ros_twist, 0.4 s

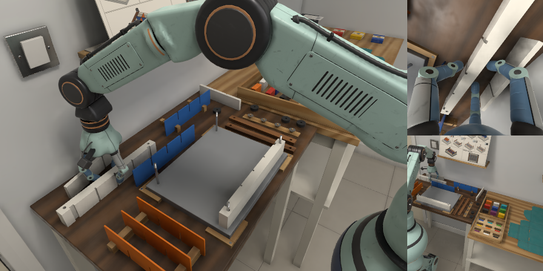R 614 154 37, 1 1 -100, 100 1 1, 50, tips 0 -33 146, 28 17 147, -28 17 147. Base. Camera 115 436 554, 46 -65 -61, -82 -57 -2

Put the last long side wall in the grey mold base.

twist: {linear: {x: 0.000, y: 0.000, z: 0.001}, angular: {x: 0.00, y: 0.00, z: 0.00}}
gripper: {position: 0.027}
thumb: {thumb_x: 0.000, thumb_y: 0.027, thumb_z: 0.003}
index: {index_x: -0.024, index_y: -0.018, index_z: 0.002}
middle: {middle_x: 0.027, middle_y: -0.018, middle_z: 0.002}
cmd_vel: {linear: {x: 0.000, y: 0.000}, angular: {z: 0.000}}
